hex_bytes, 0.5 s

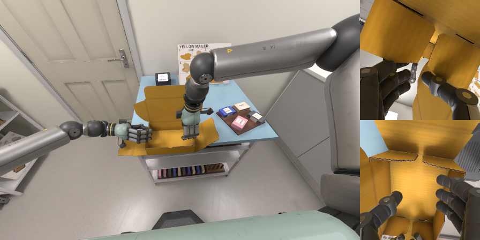R 28 447 354, -11 99 6, 27 9 -96, 51, tips 0 -36 145, 23 33 147, 0 32 147, -23 32 147. L -151 473 363, 97 23 10, -18 35 92, 15, tips 0 11 141, 23 -24 146, 0 -22 146, -23 -21 146. Base. Head -6 47. Camera 551, 0 73 68, 100 0 0

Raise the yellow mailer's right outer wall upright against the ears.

B4D8F55C39CE621433A5B8008288018008008018007F48018007EA8017FE800808800800800C858008008008007F1804800800800800800800800800800800800
